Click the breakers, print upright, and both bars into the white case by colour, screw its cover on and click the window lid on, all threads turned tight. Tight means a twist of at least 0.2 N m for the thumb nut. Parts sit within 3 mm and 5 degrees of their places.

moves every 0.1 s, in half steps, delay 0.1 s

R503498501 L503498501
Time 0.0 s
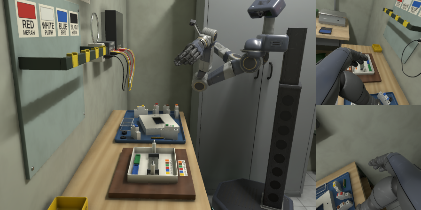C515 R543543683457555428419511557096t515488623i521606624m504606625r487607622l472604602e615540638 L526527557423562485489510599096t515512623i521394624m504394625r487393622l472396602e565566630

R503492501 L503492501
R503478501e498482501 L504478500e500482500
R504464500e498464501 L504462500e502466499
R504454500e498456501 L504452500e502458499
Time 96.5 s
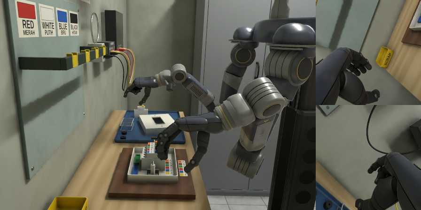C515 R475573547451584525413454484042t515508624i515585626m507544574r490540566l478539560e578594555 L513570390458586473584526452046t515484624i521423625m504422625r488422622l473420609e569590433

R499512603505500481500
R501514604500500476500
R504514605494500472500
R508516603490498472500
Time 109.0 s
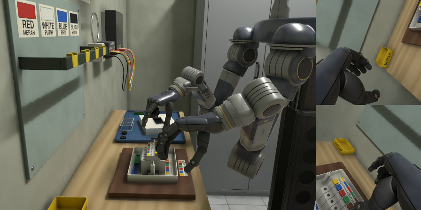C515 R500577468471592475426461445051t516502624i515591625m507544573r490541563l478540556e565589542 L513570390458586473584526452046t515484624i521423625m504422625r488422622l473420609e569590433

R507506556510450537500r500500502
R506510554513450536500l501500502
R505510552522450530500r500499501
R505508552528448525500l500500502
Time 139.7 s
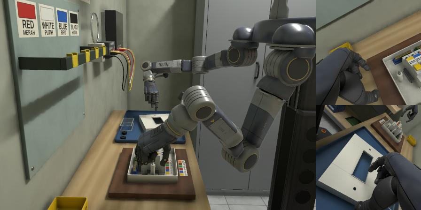C515 R498598600502600491521491403048t514503625i515589626m506543574r490540566l478539560e561541612 L498589424500597526600500498029t515484624i516422625m506456574r490460567l478461560e569591443

hold
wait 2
R503498497 L501500497
R502498495 L502500495
hold
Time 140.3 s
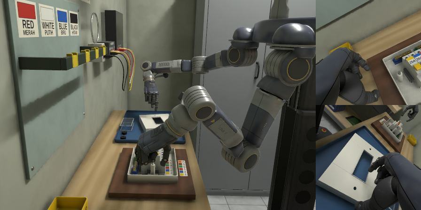C515 R498598600502600491521491403048t514503625i515589626m506543574r490540566l478539560e561541612 L498589424500597526600500498029t515484624i516422625m506456574r490460567l478461560e569591443

hold
hold
R501518497t501503500i500497500
R501538497
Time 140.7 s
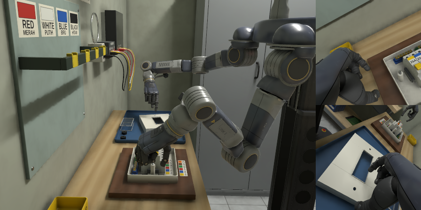C515 R498599600502600491521491403048t514503625i515589626m506543574r490540566l478539560e561541612 L498589424500597526600500498029t515484624i516422625m506456574r490460567l478461560e569591443

R502542499i500497500
R502538499t500503500i500497500
R504526498t500503500i500496500
R504516498t500503500
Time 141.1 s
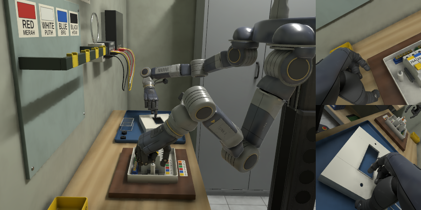C515 R498608600502600491521491403043t515507625i515585626m506543574r490540566l478539560e559545610 L498589424500597526600500498029t515484624i516422625m506456574r490460567l478461560e569591443

Rt500503500i500496500
R501500497t500503500i500496500
Rt500503500i500496500
R502498499t500503500i500495500
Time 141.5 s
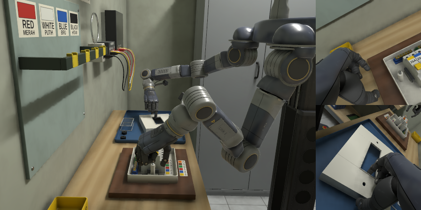C515 R498609599502600491521491403037t515510625i515580626m506543574r490540566l478539560e559546609 L498589424500597526600500498029t515484624i516422625m506456574r490460567l478461560e569591443

Rt500503500i500499500
Rt500504500
hold
Rt500500499i500498500
R504496498t501508499i501489499m500500499r500500499l501501499
R504492498t501517497i501481496m500500497r500500497l501500497
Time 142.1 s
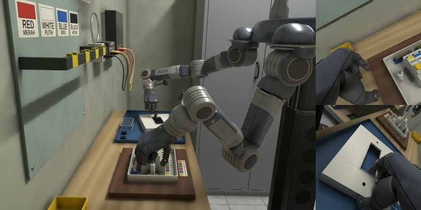C515 R498609600502600491521491403033t515513624i515579626m506543574r490540566l478539560e559546609 L498589424500597526600500498029t515484624i516422625m506456574r490460567l478461560e569591443

R502478499t501523496i502476495
R501462497i502478495m500500497r500500497l501500497
R503446497t502525496i503477495m500500497r500500497l501501497e503474512
R503436497m500500497e506468513
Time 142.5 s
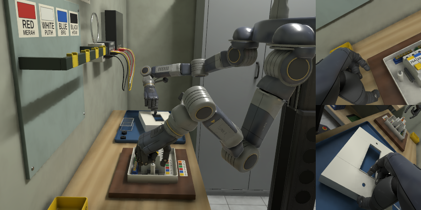C515 R498604600502600492521492403031t514514624i515576625m506543570r490540563l479539556e560545610 L498589424500597526600500498029t515484624i516422625m506456574r490460567l478461560e569591443

R502432495499502498500t502525495m500500497r500500497l500500498e504472509
R503432488m500500497r500501497l500500498e501476508
R502436475498504501500e507482510
R503442462i502476494m500500497r500501497l500501498e510488509
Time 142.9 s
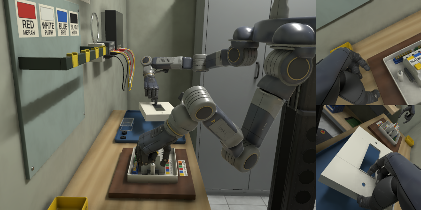C515 R498589598502600492520492402030t515515624i516577626m506544566r490540559l479540553e562538613 L498589424500597526600500498029t515484624i516422625m506456574r490460567l478461560e569591443

R502452440500504500500e511492506
R503464420500506500500e506498504
R503482407497506499500m500501498r500501499l500501499e504510498
R504494403497506499500e498516494
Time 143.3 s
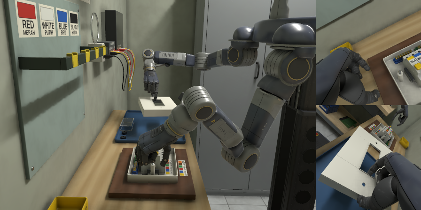C515 R498580584501600492516492402030t515515624i515577625m506544564r490541557l479541552e565536615 L498589424500597526600500498029t515484624i516422625m506456574r490460567l478461560e569591443

R504498403498508501500e495518493
R502498403498508501500r499501499e490516491
R502498405498508501500e484512489
R504498404498508501500e481510486
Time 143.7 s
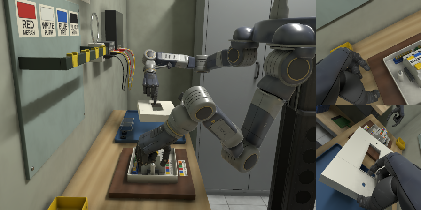C515 R498580562501600492511492401031t515515624i515577625m506545562r490542556l478541551e564540614 L498589424500597526600500498029t515484624i516422625m506456574r490460567l478461560e569591443

R504498404498506501500e473506483
R502500405498506501500e470506480
R502500403498508501500e466506478 L502500499
R504498403498508501500e463504475
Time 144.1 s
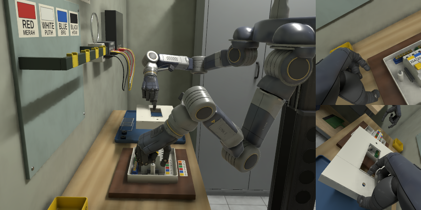C515 R498581541501600492505492400031t515515624i515577625m506545562r490542556l478541551e559541611 L498589424500597526600500498029t515484624i516422625m506456574r490460567l478461560e569591443

R504498404498506501500e459502470
R503498407498506501500e457500466
R502498405e455498463
R502498405498504501500e454496459
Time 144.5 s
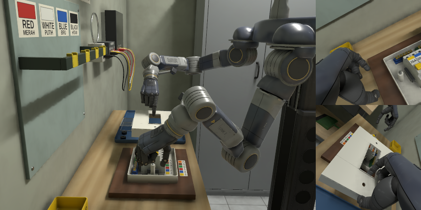C515 R498581519500600492501492400031t515515624i515577625m506545562r490542556l478541551e550541605 L498589424500597526600500498029t515484624i516422625m506456574r490460567l478461560e569591443

R502498405e451494453
R502498405498502501500e451494447
R503498407e453494442
R504498409e456492438
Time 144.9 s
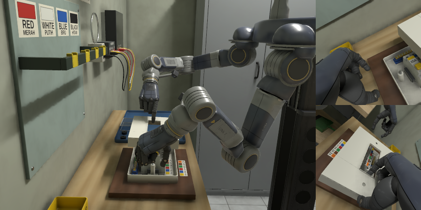C515 R498581498500600492499492400031t515515624i515577625m506545562r490542556l478541551e539539594 L498590424500597526600500498029t515484624i516422625m506456574r490460567l478461560e569591443

R503498427
R502498449
R502498475
hold
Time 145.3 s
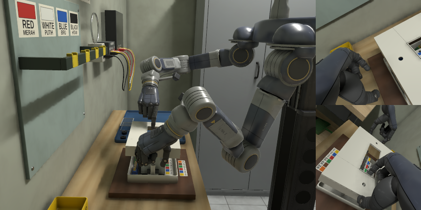C515 R498581483500600492499492400031t515515624i515577625m506545562r490542556l478541551e531538583 L498590424500597526600500498029t515484624i516422625m506456574r490460567l478461560e569591443

Rt503524495r500501500
hold
hold
hold
